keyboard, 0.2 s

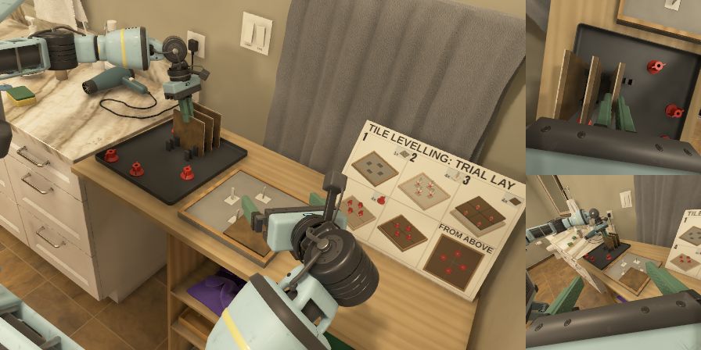R 86 429 521, -27 31 91, 96 4 27, 110. L -152 629 1130, 24 96 -16, -57 0 -82, 9. Base. Camera 752, 8 59 81, 99 -13 0

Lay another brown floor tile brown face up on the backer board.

L> a2 r19 w2 x9
